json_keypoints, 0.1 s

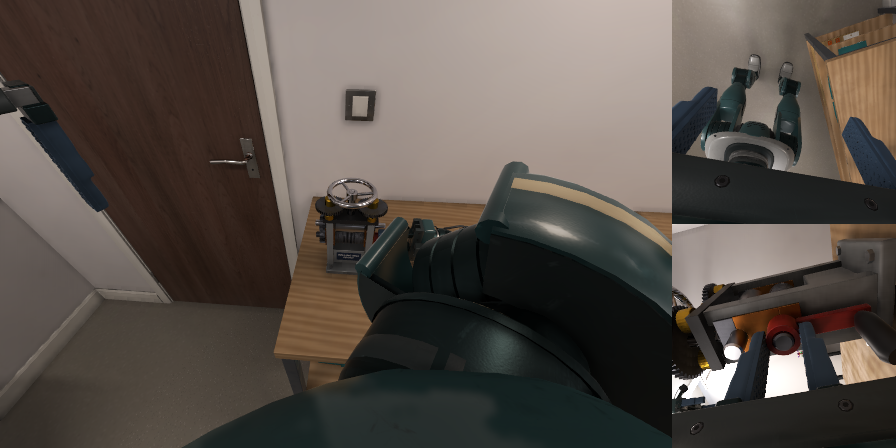R 259 -526 98, 86 51 -1, -1 -2 -100, 27. L 351 -33 445, 0 0 -100, 0 -100 0, 110. Base. Head -54 41. Camera 79 -69 569, 44 -61 -66, -81 -58 0
{"right": {"points": [156.1, -587.1, 100.0, 259.6, -525.7, 122.0, 259.3, -526.5, 74.6]}, "left": {"points": [351.1, -32.5, 564.7, 351.2, -97.5, 444.7, 351.1, 32.5, 444.7]}, "base": [0.0, 0.0, 0.000], "head": [-0.947, 0.722]}

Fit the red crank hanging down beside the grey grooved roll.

{"right": {"points": [155.7, -586.2, 101.0, 259.2, -524.6, 130.5, 258.9, -525.7, 68.2]}, "left": {"points": [350.8, -31.8, 564.4, 350.9, -96.9, 444.5, 350.8, 33.1, 444.4]}, "base": [-0.1, -0.1, 0.000]}
